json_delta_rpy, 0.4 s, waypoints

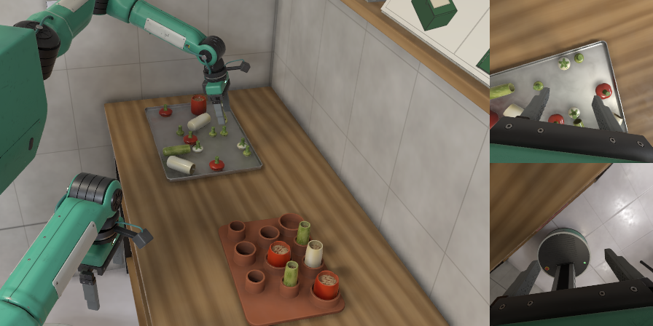R 396 -150 1040, 0 0 -100, 0 -100 0, 110. L 453 624 988, 22 0 -98, 2 -100 1, 73. Base. Camera 767 -844 1854, -13 81 -57, 98 19 5

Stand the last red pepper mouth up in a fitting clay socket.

{"right": {"position": {"x": 0.0, "y": -0.2, "z": 0.0}, "rotation": {"roll": 0.1, "pitch": 0.0, "yaw": 0.0}}, "left": {"position": {"x": -87.5, "y": 130.6, "z": -9.0}, "rotation": {"roll": 0.4, "pitch": 1.8, "yaw": -2.4}}, "base": {"forward": 0.1, "left": -0.2, "turn_left": 0.0}}
